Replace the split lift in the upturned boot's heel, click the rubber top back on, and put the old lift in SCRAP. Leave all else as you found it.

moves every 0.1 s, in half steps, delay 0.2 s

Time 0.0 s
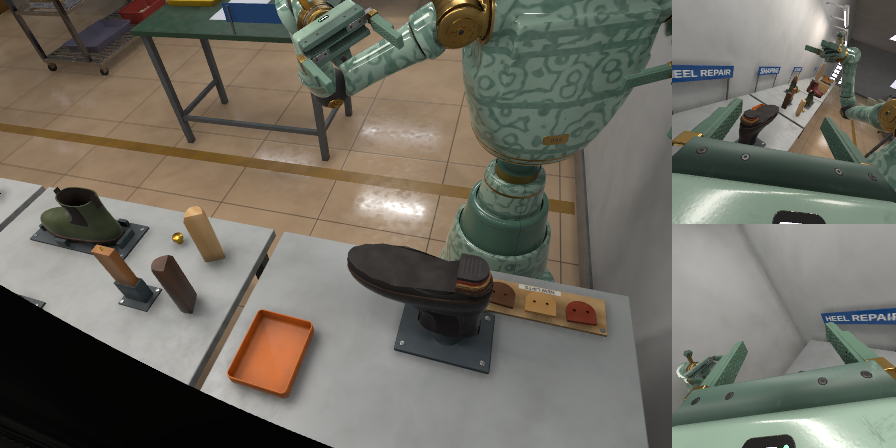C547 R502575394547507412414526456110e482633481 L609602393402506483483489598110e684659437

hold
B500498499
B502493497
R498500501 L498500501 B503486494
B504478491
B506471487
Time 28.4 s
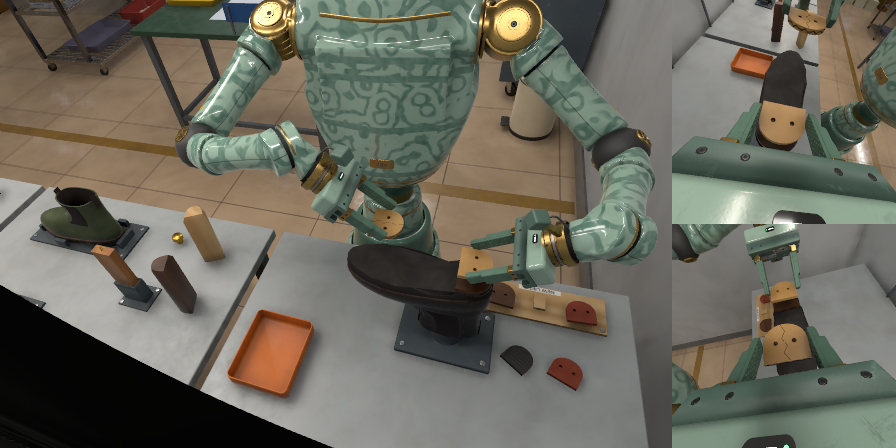C547 R508639373576560474468500405062e413630429 L543652361420554526531500595062e620639409

L502512502
L500514500
L500514500
L500512502
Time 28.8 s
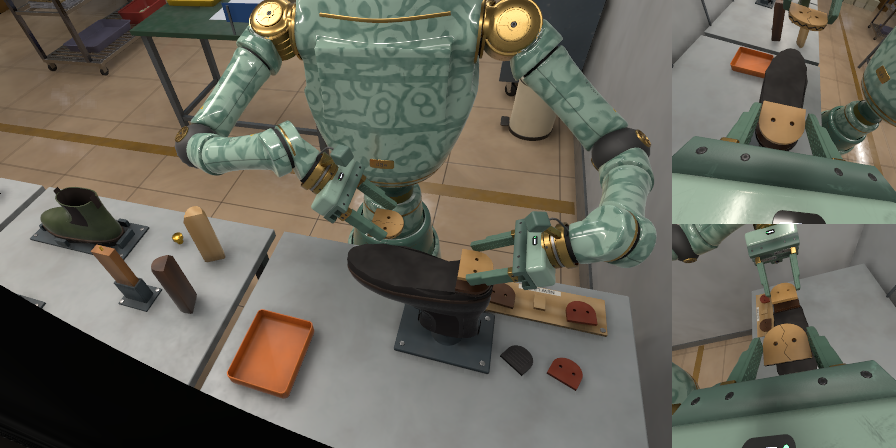C547 R508639373576560474468500405062e413630429 L543654361420554526530500595062e620640409

L500508502
L500504502
hold
hold
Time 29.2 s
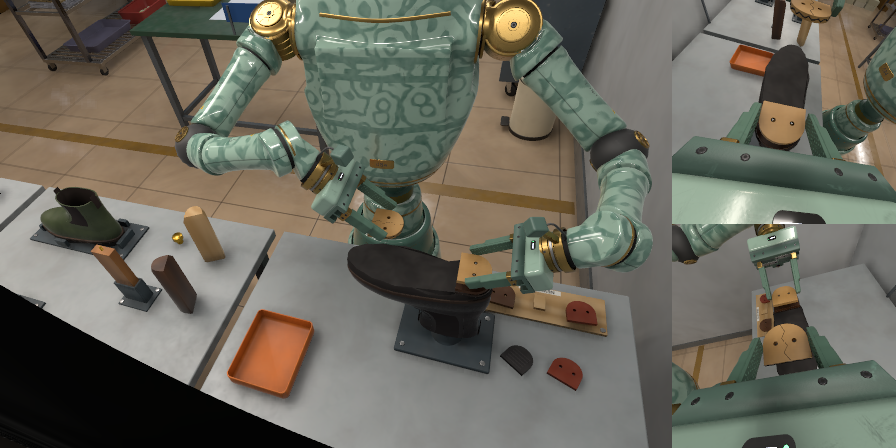C547 R508639373576560474468500405062e413630429 L543656361420554526530500595062e620640410

hold
L500506500
L502512500
L502514500
L500512502500502500511
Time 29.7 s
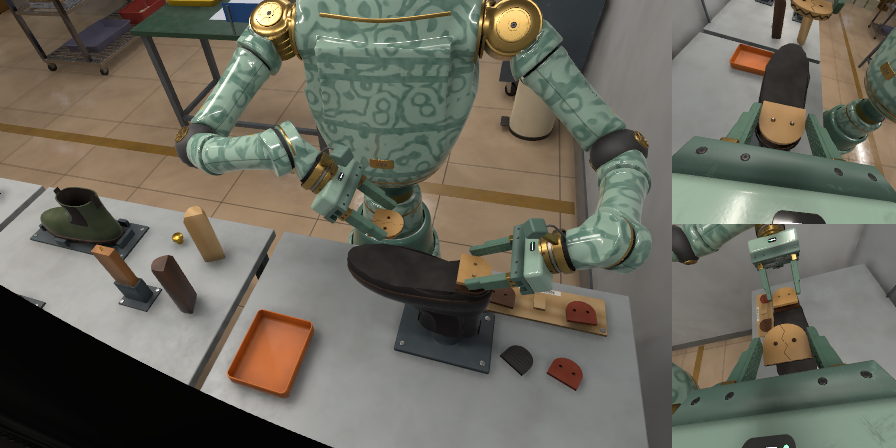C547 R508639373576560474468500405062e413630429 L543658361420554526531500595062e620641410

hold
hold
hold
hold
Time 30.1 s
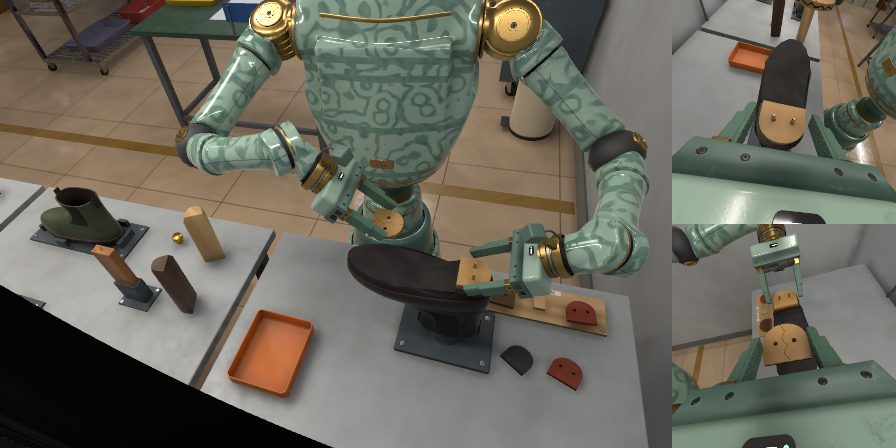C547 R508639373576560474468500405062e413630429 L543660361420554526531500595073e620641410

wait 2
L515492496
L531484489
L554478482500496500500
L573480474500492500500
L578488471500484500500
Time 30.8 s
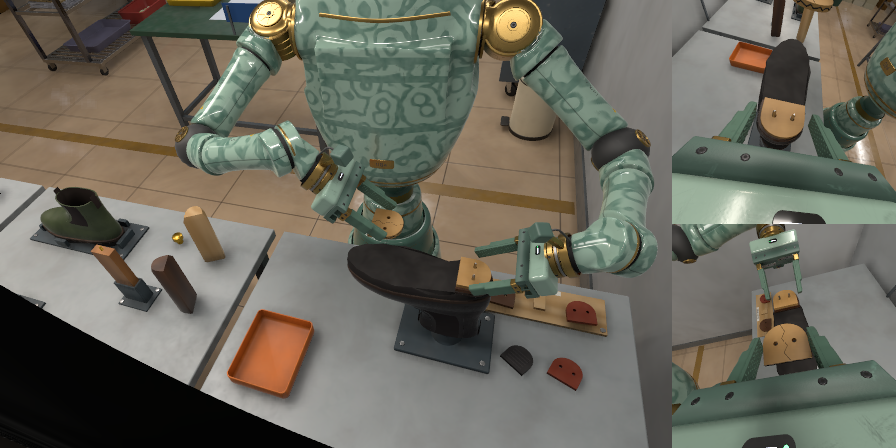C547 R508639373576560474468500405062e413630429 L546658360420554526531500595073e621639410

L574496470500472500500e531494530
L568508471500466500500
L563514473500464500500
L559520473500464500500
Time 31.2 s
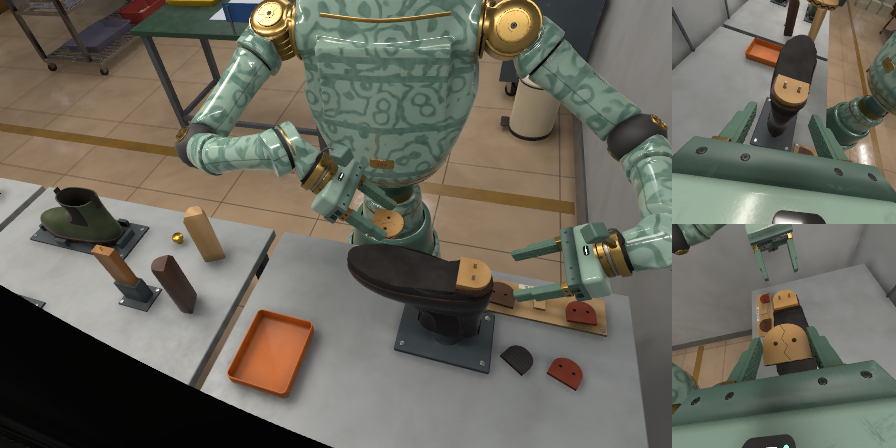C547 R508639373576560474468500405062e413630429 L562655354418554516519500598073e628635414

L557526472498464500500
L555534474498464500500
L551540478500464498500
L547544479500464498500e502526538
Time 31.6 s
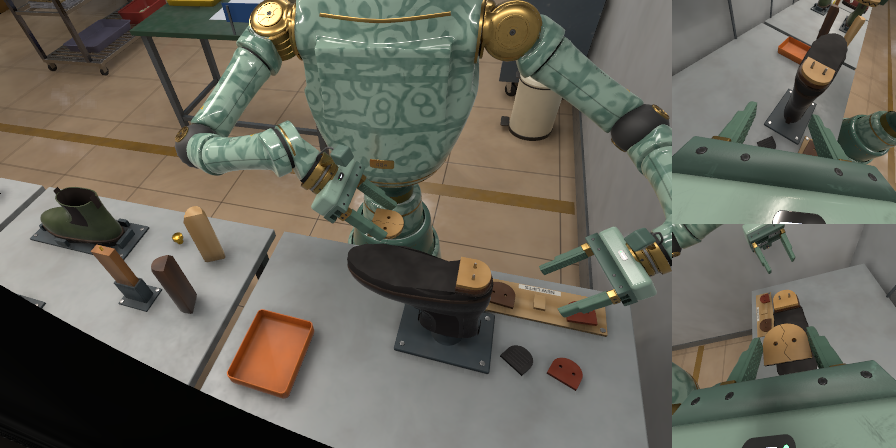C547 R508639373576560474468500405062e413630429 L575660347416554493492500600073e633636422

L542550481500464500503
L538554482500462500500
L534558486500462500500
L530560487498464500500
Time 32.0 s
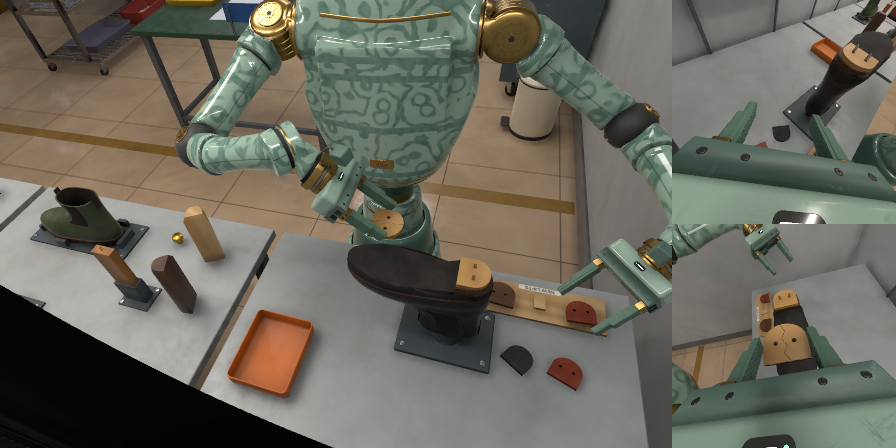C547 R508639373576560474468500405062e413630429 L586670342421554471465500594075e634641431

L525562489498464498500
L519564490500464498500
L515568492500464500500
L511578495500470500500e459546526
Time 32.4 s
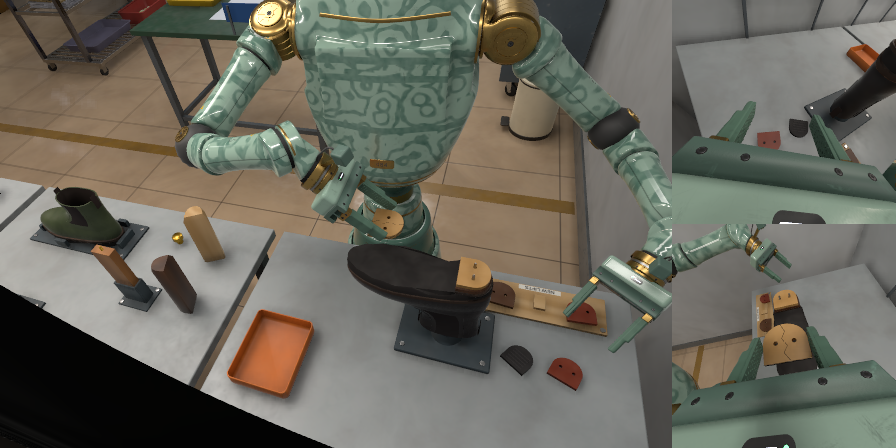C547 R508639373576560474468500405062e413630429 L593683339432554450441500581076e631649439

L506586499500476498500e454546517
L500578500
L494564503
L494544503
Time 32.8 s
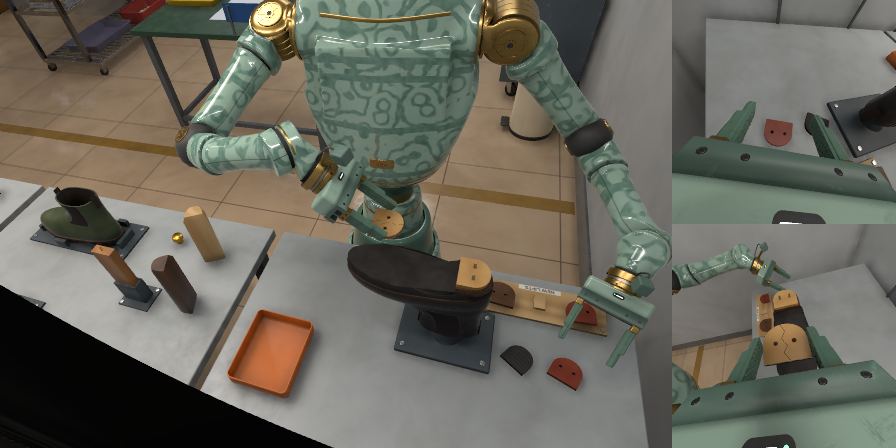C547 R508639373575560474468500405062e413630429 L595700338445554436424500565076e623658444

L496526504
L498510502
hold
hold
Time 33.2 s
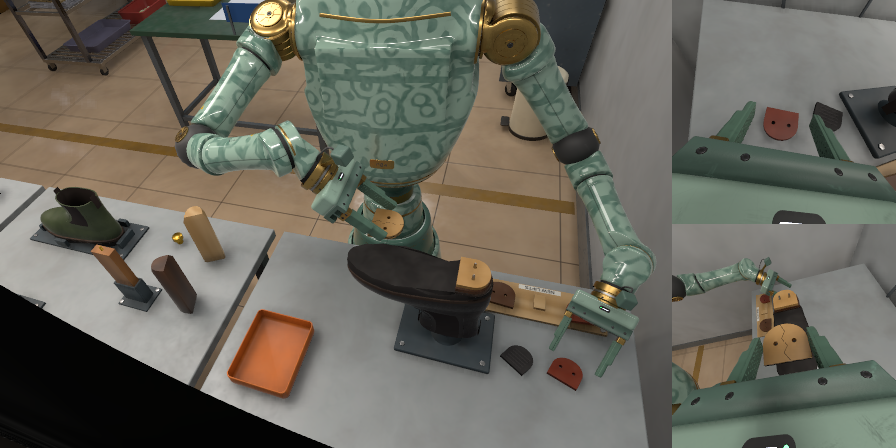C547 R508639373575560474468500405062e413630429 L594710338446554436423500564076e618661443

hold
hold
L496508496500500500496
L493518493500500500495
L491526493
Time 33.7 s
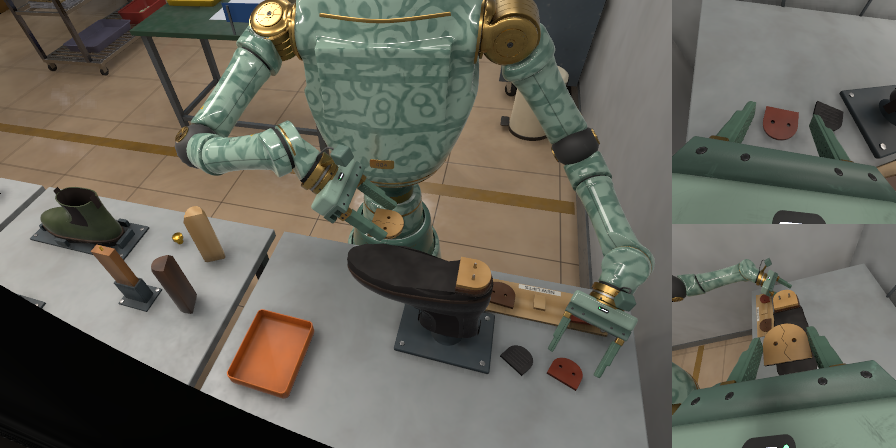C547 R508639373576560474468500405062e413630429 L594710338446555436423500564075e618661443

L493528495
L496522496
L498516500
hold
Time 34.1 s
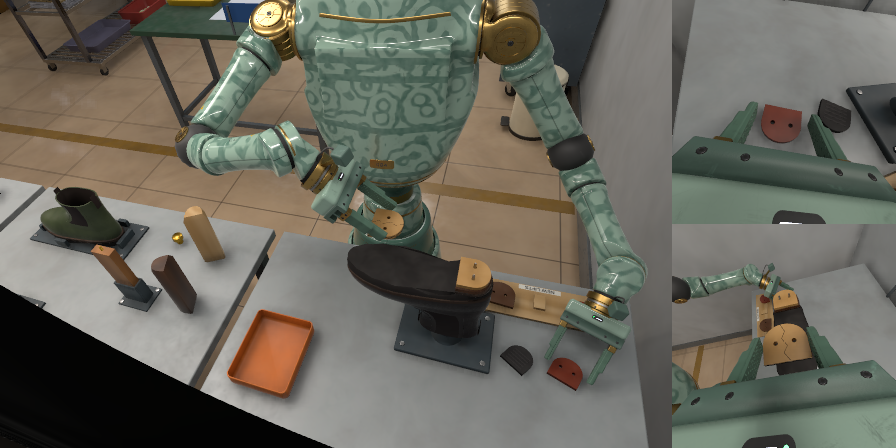C547 R508639373575560474468500405062e413630429 L593716336446554436423500564071e615663440

L500502502
L500500500500500500475
hold
hold
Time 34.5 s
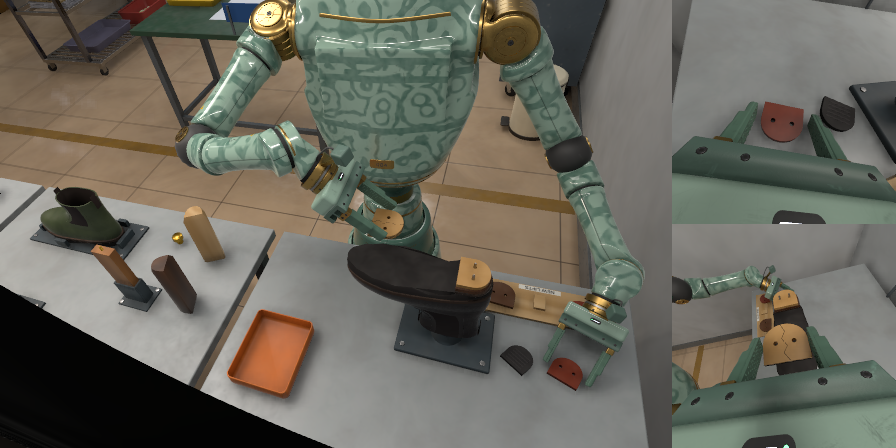C547 R508639373576560474468500405062e413630429 L593718336446555436423500564066e614663440

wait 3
L500484502
L500466502
L502444500500504500500
L500424502500508502500e533480508
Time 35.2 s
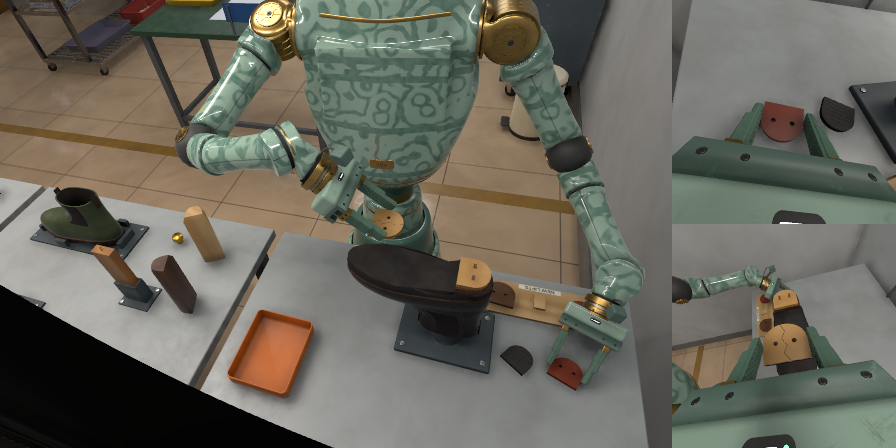C547 R508639373576560474468500405062e413630429 L592717336446554436423500564057e615663440

L495414506500520502500e538470498
L491412507500530500500
L489416509500534500500
L487418511500536502500
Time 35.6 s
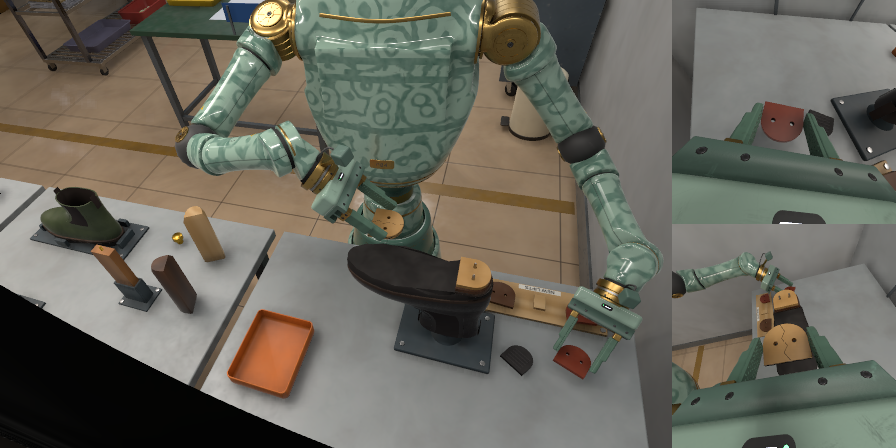C547 R508639373576560474468500405062e413630429 L592702337442554440428500569057e622659441

L485418512500538502500
L482420514500538500500
L478422516500536500500
L474422517500536502500
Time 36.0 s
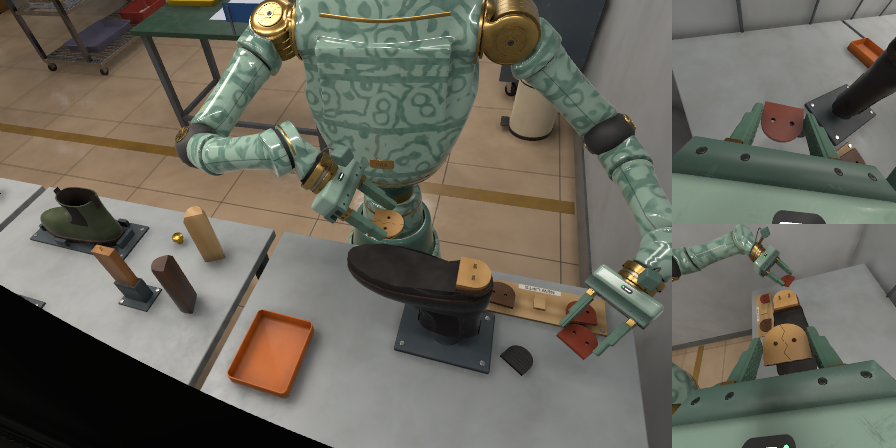C547 R508639373576560474468500405062e413630429 L589684339428554457449500586057e630648435

L470424519500536502500e506466460
L464428520500536500500
L457434523500536500500
L453438525500538502500
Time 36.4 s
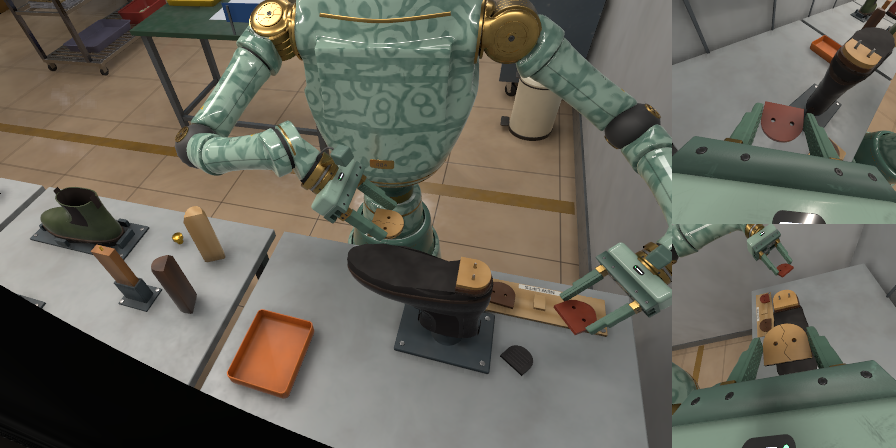C547 R508639373575560474468500405062e413630429 L584668343419554478474500596057e634639428

L445446528500538502500
L438454529500536500500
L434464533500536500500
L428474534500534502500
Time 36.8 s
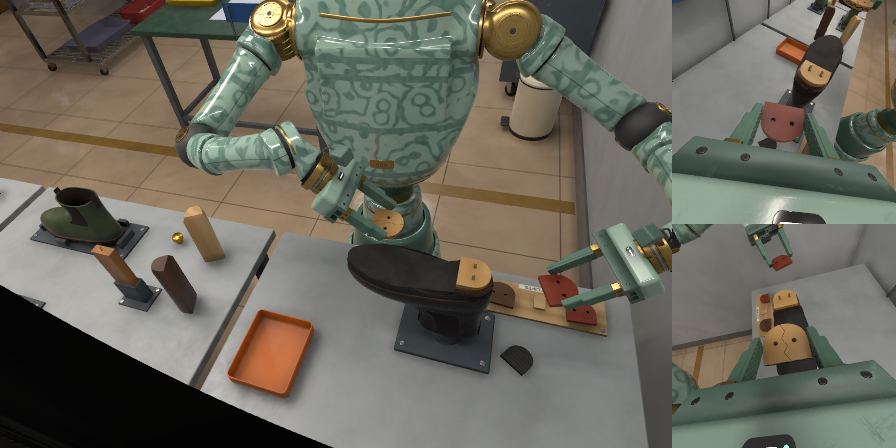C547 R508639373575560474468500405062e413630429 L573655348416554501501500600057e633633419

L420488535500528502500
L416500535500522500500
L424508530e465528486
L439512521e472530495
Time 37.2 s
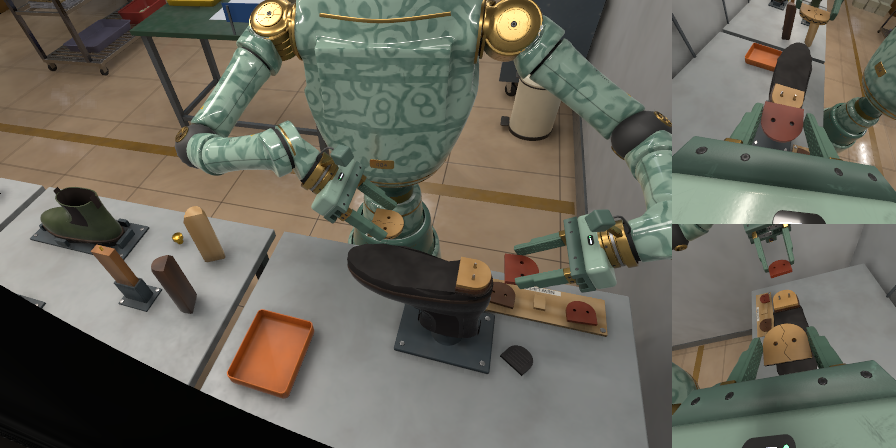C547 R508639373575560474468500405062e413630429 L557649356419554521526500597057e627633411

L462512514500500502500e482522500
L479508508
L489502505500500500500
hold
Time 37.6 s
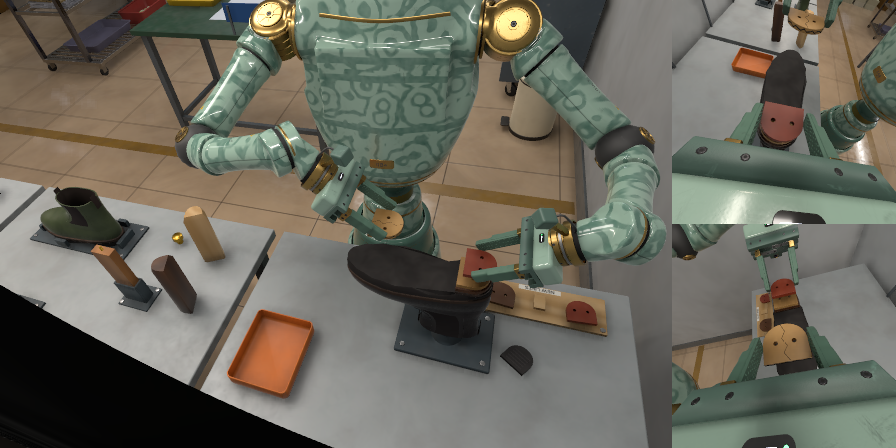C547 R508639373576560474468500405062e413630429 L544652361420554526531500595057e621638409

hold
hold
L502508500
L502516500
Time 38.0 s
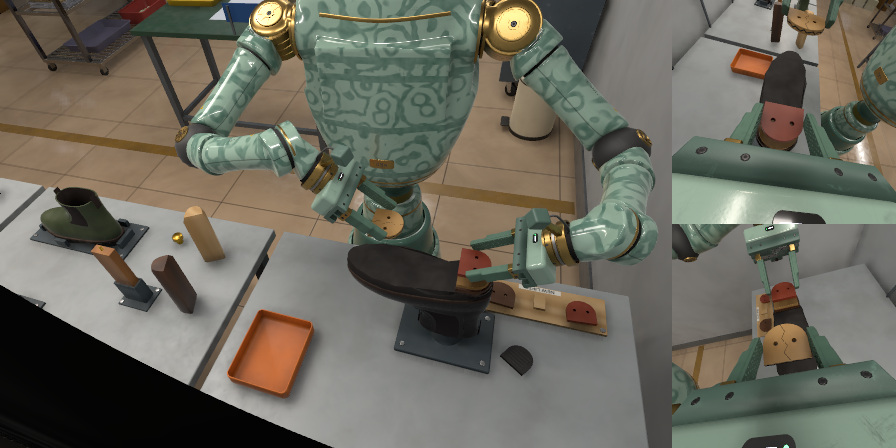C547 R508639373576560474468500405062e413630429 L543652361420554526531500595057e620639409

L500518500
L500516500
L500514500
L500512500
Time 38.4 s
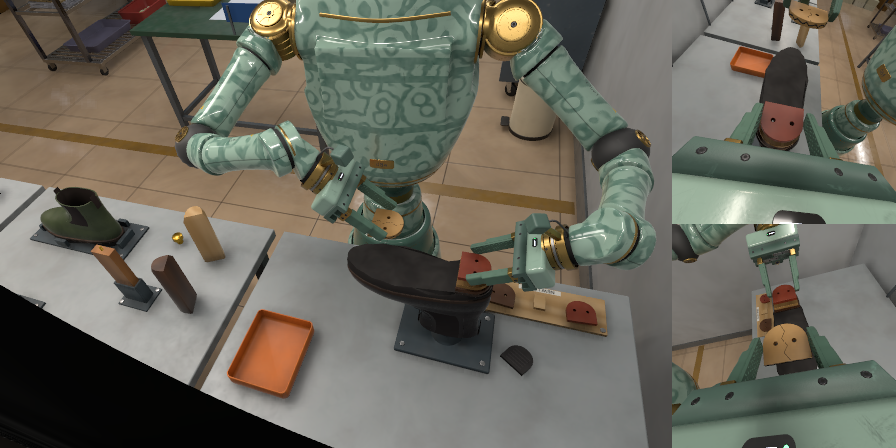C547 R508639373576560474468500405062e413630429 L543655361420554526531500595057e620640409

L500508502
hold
hold
hold
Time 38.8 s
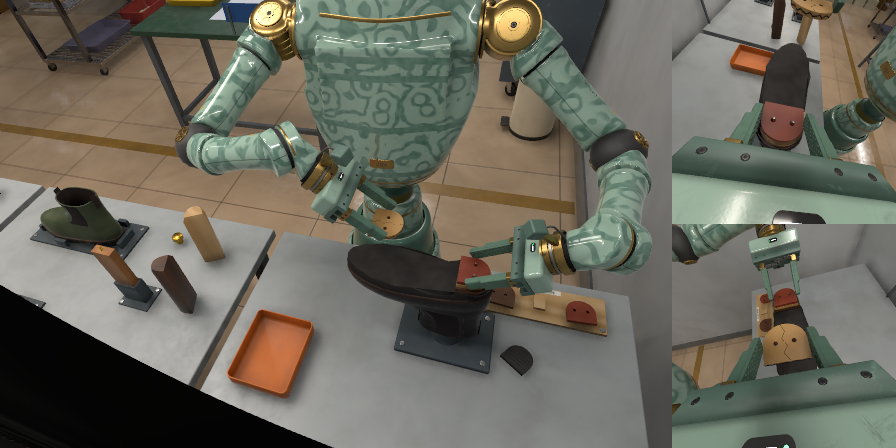C547 R508639373576560474468500405062e413630429 L543657361420554526531500595057e620640410

L502500500502500500514
hold
L500500502
hold
L506494499
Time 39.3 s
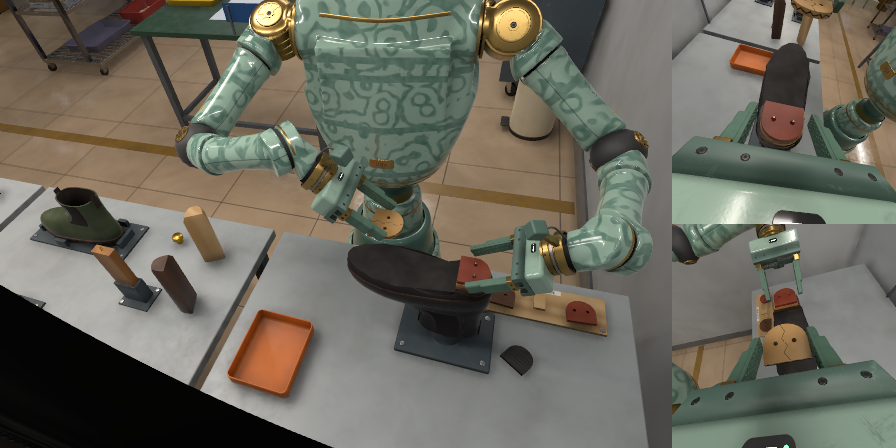C547 R508639373576560474468500405062e413630429 L543658361420554526531500595071e620640410

L521486492
L542480485500498500500
L567480479500496500500
L578488473498486500500
